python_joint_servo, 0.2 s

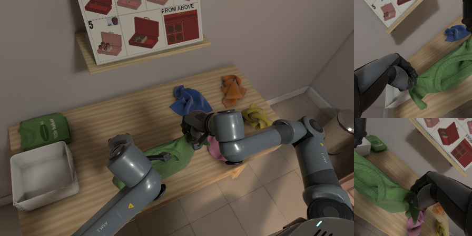R joints 65 54 -44 135 58 -104 78, 490 -58 1087, -1 -1 -100, 100 5 -1, 1, tips 18 44 120, 25 61 125, 6 61 125, -13 55 121. L joints 44 61 -22 139 58 -103 62, 496 159 1092, 1 0 -100, -100 6 -1, 0, tips 16 -44 121, 24 -57 124, 6 -56 124, -13 -52 121. Torso joints 618. Base. Camera 175 228 1757, 48 -33 -81, -45 -89 10
right.servo_j([1.140, 0.935, -0.775, 2.348, 1.014, -1.818, 1.360])
right.gripper.move(0.001)
right.move_thumb(0.018, 0.044, 0.120)
right.move_index(0.025, 0.061, 0.125)
right.move_middle(0.006, 0.061, 0.125)
right.move_ring(-0.013, 0.055, 0.121)
left.servo_j([0.774, 1.068, -0.382, 2.418, 1.019, -1.789, 1.082])
left.gripper.move(0.000)
left.move_thumb(0.016, -0.044, 0.121)
left.move_index(0.024, -0.057, 0.124)
left.move_middle(0.006, -0.056, 0.124)
left.move_ring(-0.013, -0.052, 0.121)
torso.move(0.618)
base.move(0.000, 0.000, 0.000)

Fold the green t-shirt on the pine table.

right.servo_j([1.141, 0.929, -0.800, 2.297, 0.987, -1.780, 1.330])
right.gripper.move(0.000)
right.move_thumb(0.021, 0.069, 0.106)
right.move_index(0.023, 0.039, 0.116)
right.move_middle(0.006, 0.050, 0.119)
right.move_ring(-0.013, 0.054, 0.121)
left.servo_j([0.785, 1.055, -0.420, 2.370, 0.984, -1.757, 1.058])
left.move_thumb(0.022, -0.073, 0.105)
left.move_index(0.022, -0.037, 0.115)
left.move_middle(0.006, -0.046, 0.120)
torso.move(0.617)
